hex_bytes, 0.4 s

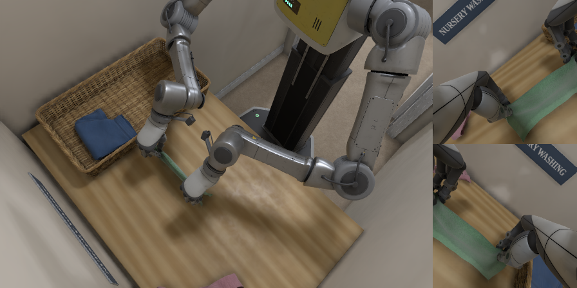R -144 982 471, 4 100 4, -67 6 -74, 1, tips 16 37 135, 28 53 135, 6 57 137, -12 52 131. L -13 981 335, 4 100 4, 76 -6 64, 0, tips 17 -40 135, 20 -56 136, 6 -55 136, -11 -52 132. Base. Camera 1089, 5 89 46, 100 -6 0

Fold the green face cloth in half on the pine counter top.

82464D6BA80A7F6806FFF8008008008008008008008008008008008008239B86C57E4800800FFF800800800800800800800800800800800800800800800
